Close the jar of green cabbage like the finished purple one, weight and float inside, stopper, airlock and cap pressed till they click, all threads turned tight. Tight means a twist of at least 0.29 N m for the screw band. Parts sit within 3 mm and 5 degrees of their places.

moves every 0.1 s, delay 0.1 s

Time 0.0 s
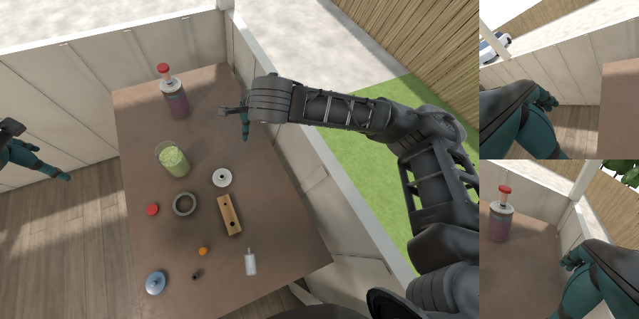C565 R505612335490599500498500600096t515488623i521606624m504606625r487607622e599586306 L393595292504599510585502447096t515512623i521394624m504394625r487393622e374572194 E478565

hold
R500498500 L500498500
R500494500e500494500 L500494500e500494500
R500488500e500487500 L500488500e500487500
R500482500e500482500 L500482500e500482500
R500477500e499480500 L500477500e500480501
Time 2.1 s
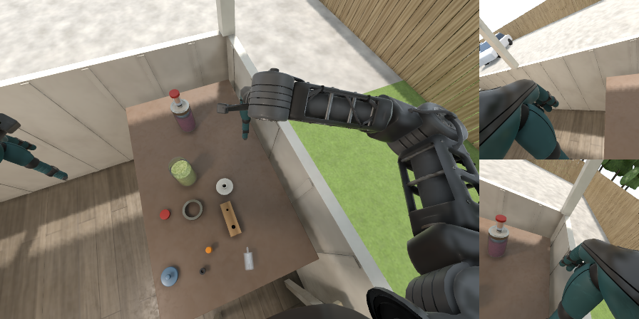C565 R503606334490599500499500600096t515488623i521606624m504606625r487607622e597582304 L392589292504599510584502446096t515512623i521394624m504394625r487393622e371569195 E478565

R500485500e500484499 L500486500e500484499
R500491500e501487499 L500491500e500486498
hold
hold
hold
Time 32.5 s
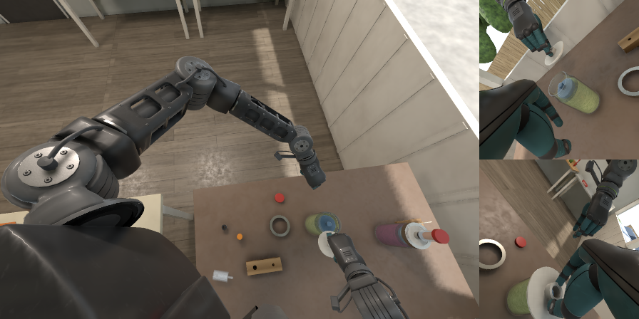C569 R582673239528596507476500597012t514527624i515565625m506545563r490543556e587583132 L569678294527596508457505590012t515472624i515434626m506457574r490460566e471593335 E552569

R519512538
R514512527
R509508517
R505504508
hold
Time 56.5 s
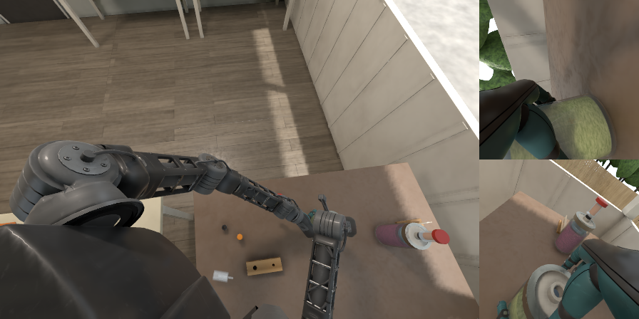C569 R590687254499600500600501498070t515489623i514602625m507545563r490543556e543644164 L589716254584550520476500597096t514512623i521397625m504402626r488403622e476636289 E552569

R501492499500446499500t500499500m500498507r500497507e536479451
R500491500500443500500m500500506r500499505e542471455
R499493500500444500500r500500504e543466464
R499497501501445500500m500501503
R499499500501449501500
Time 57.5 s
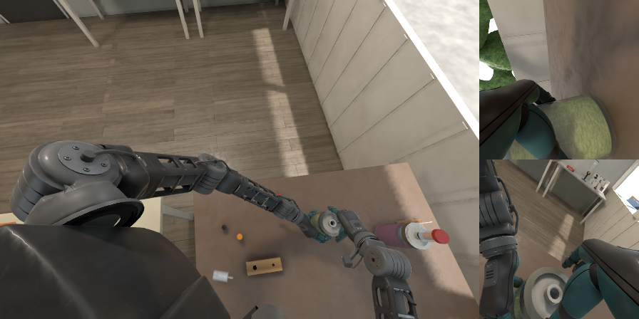C569 R590684254501600499485501599072t515488623i515605624m507544574r490540566e575618145 L589716254584550520476500597096t514512623i521397625m504402626r488403622e475636289 E552569

R499499501500451501500
R499500501500447500500
R499503500500445500500
R499505500499444500500
R499507500499443500500
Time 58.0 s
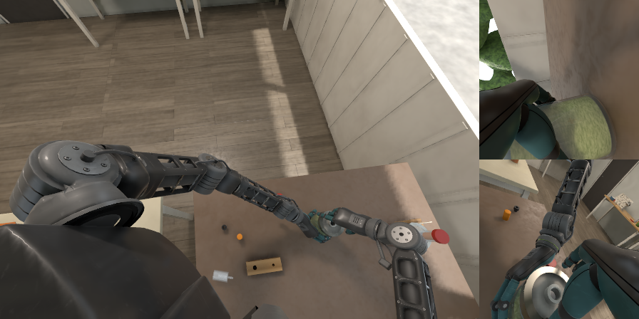C569 R590685254501600501412500548072t515488623i515605624m507544574r490540566e581617165 L589716254584550520476500597096t514512623i521397625m504402626r488403622e475636289 E552569

R500506501499454500500t500506501i500495501e501488548
R500504500499476500500
R501503499t500505501i500494501
Rt500501501i500493500
Rt500502502i500498501
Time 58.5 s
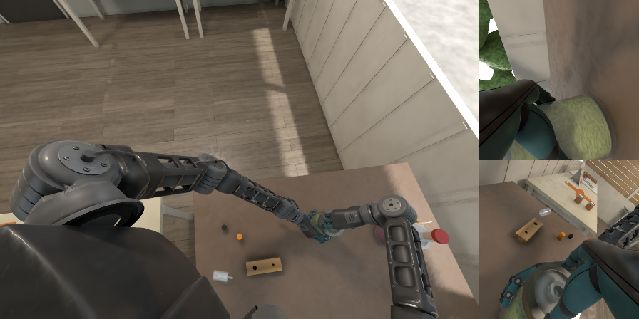C569 R590687254500600500401500486067t515490623i515600625m507544574r490540566e581613184 L589716254584550520476500597096t514512623i521397625m504402626r488403622e475636289 E552569

Rt500513503i500489502m500500499r500500499
R500501500500511500500t500525504i501478502m500500497r500500497
R500501500500532500500t500533503i501468500
R500501500500549500500m500500497r500500497
R501501500500556500500t501533502i501469500m500500497r500500497
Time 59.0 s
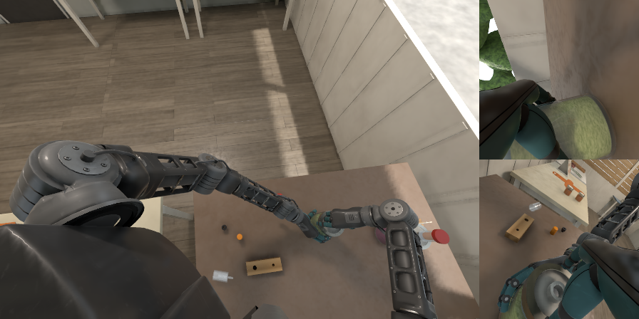C569 R589688254501600500401501517063t515492624i516596626m507544571r490540563e581616173 L589716254584550520476500597096t514512623i521397625m504402626r488403622e475636289 E552569

R501501500500557501500m500500497e495506446
R501501500501555501500m500500497r500500497
R501501500501554501500e488505455
R500501500501552500500m500500497r500501497e477516463
R500501500501549500500e463530473
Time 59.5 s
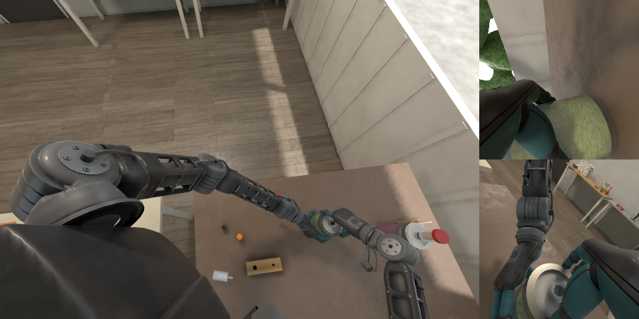C569 R590688254500600499454501589062t514493624i516596626m507544567r490540559e578618152 L589716254584550520476500597096t514512623i521397625m504402626r488403622e475636289 E552569

R501501499501548500500m500500497r500501498e457534482
R501501499501548500500
R501501500501550499500t503532503m500501498r500501499
R502501499500553499500
R502501499500555500500
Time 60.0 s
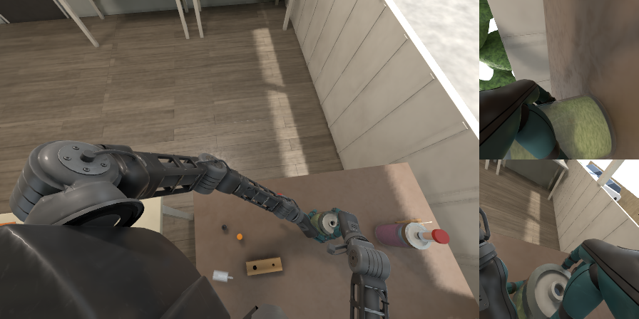C569 R590688254500600499549501587063t514493624i516596626m507545563r490542556e552637147 L589716254584550520476500597096t514512623i521397625m504402626r488403622e476636289 E552569

R502501499500556499500
R501502499500557499500
R501502499500557499500e477511547
R500501500499545499500t503533503i500471500r500501500e502501534
R501501500499523499500
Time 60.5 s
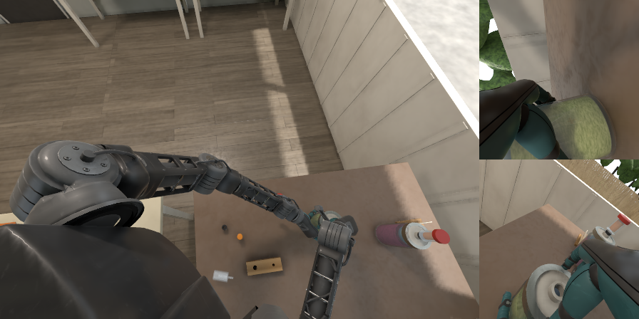C569 R590688254499600501599501513063t514492624i516595626m507545563r490542556e535646164 L589716254584550520476500597096t514512623i521397625m504402626r488403623e476636289 E552569

hold
hold
R500501499t503524503i501478501
R499500499t501508502i501493501
Rt499499500i500501500
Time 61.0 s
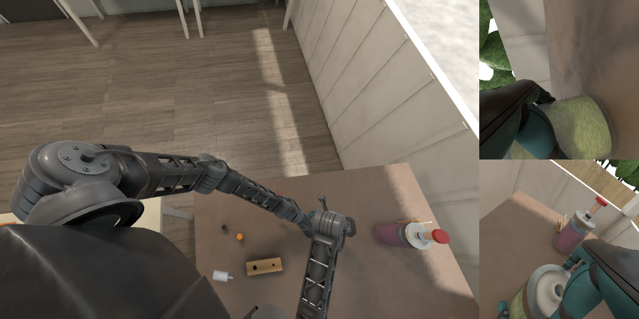C569 R590688254500600500600500493064t515492624i514596625m507545563r490543556e537646168 L589716254584550520476500597096t514512623i521397625m504402626r488403623e476636289 E552569

R500499500500497499500t499497499i500503500
R500496500500478499500t499497499i499504500 Lt499478504i499510502m501508500r500505501
R500493500500458500500t500498499i500507498m500499505r500498504e526489458
R500492499500449500500i501506498m500499506r500499505e536481452
R500492501500447500500i501504499m500500506r500499505
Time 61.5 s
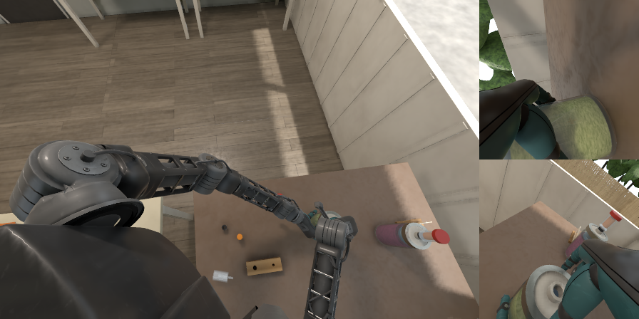C569 R590687253500600500597500524070t514488623i514602625m507544564r490543557e542644159 L589716254584550520477500597096t514510623i520397625m504403626r487404623e476636289 E552569

R499494501500446500500i501501500m500500506r500499505
R499497501501447500500m500500505r500499504
R499498501501450500500r500499503
R500499501501454501500
R500499501501455501500r500500501 Lt498479504i499511503r501503500
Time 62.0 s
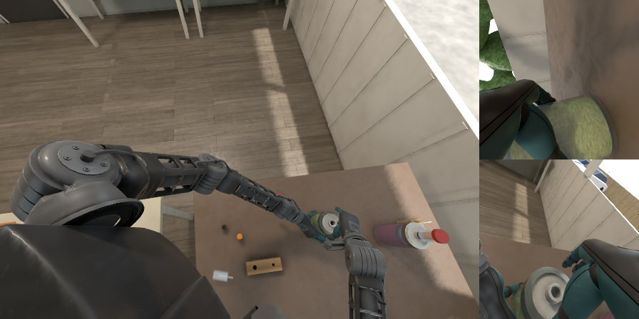C569 R589685254501600499527501596072t514488623i515606624m507544573r490540565e567626143 L589716254584550520477500597095t515510624i520397625m504403626r487404623e476636289 E552569

R500499501500456501500m500500501r500500501
R501499501500455500500
R500500501500453501500
R499500501500452501500
R499502502500450501500
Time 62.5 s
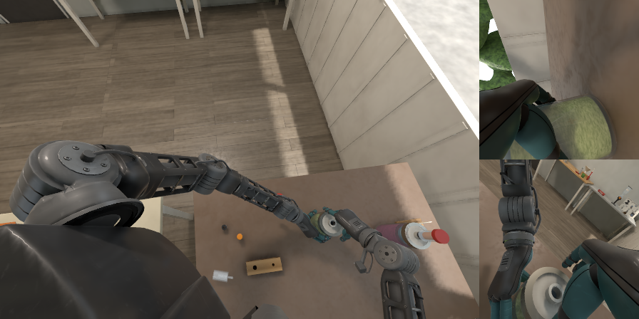C569 R590685253501600499454501589072t514487623i515606624m507544574r490540566e576619151 L589716254584550520476500597096t514511623i520398625m504403626r488403623e476636289 E552569

R500504501500448500500
R500506501500447500500
R499507501499450500500t501511502i500495502
R499505501499468500500
R500503500499488500500t500509501i499492501
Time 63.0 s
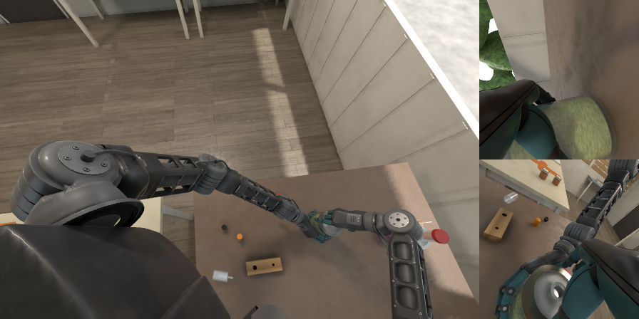C569 R589687254500600501401500515069t515490623i515604624m507544574r490540566e580617176 L589716254584550520476500597096t514511623i520398625m504402626r488403623e476636289 E552569

Rt499502501
Rt499508501i500495501
Rt500521502i501485503m500500497r500500498
R499501501500504500500t501534501i502474503r500500497
R499501501500523500500t501535500i502470502m500500497r500500497e501503478
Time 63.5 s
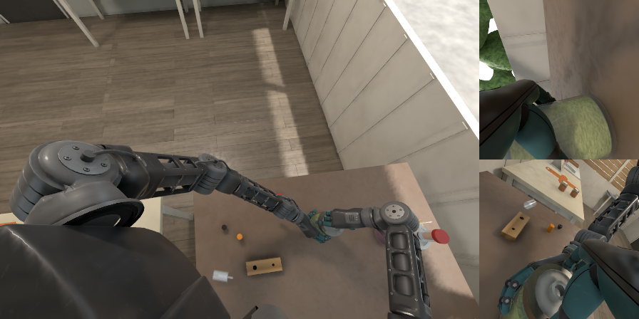C569 R590688254500600500400500506062t516495624i515598626m507544573r490540565e580617179 L589716254584550520476500597096t514511623i520397625m504402626r488403623e475636289 E552569

R499502500500544500500m500500497r500500497
R500502499500555500500i500471502m500500497r500500497
R499501500500557501500m500500497r500500497
R499501500501556501500t503534500m500500497r500500497
R499501501501554500500e478514458
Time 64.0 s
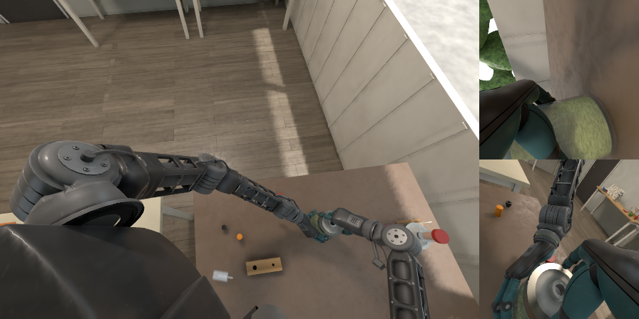C569 R590688254500600499430501571061t514496624i516599626m507544568r490540560e578620159 L589716254584550520476500597096t514511623i520397625m504402626r488403623e475636289 E552569

R499501501501552500500m500500497r500501497e464527470
R499501500501550500500e459530479 Lt498479504i500510502
R500502500501549500500m500500497
R500502500500549500500t504533500i501470502m500501498r500501499e458528499
R500502500500550499500
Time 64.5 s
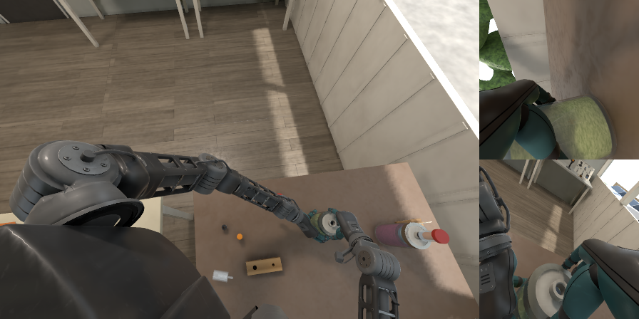C569 R590688254499600500517500599061t514496624i515599626m507544564r490541557e561631144 L589716254584550520477500597096t514511623i521397625m504403626r488403623e476636289 E552569

R501502500500554499500
R501501499500550499500
R501501499500530499500
hold
hold
